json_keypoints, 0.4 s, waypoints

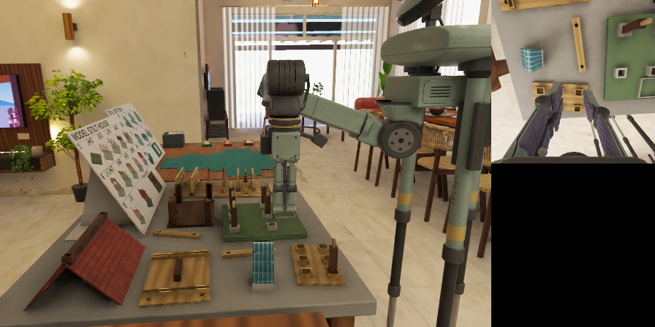R 617 308 133, 1 -1 -100, -6 -100 1, 31. Base. Camera 742 996 384, -7 -97 -24, -100 7 -2
{"arm": {"points": [616.5, 309.4, 253.0, 619.0, 334.0, 132.8, 615.7, 283.0, 133.2]}, "base": [0.0, 0.0, 0.000]}

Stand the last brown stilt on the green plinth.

{"arm": {"points": [536.6, 401.3, 223.8, 539.7, 426.6, 103.8, 533.9, 375.8, 103.8]}, "base": [-0.2, 0.1, 0.000]}
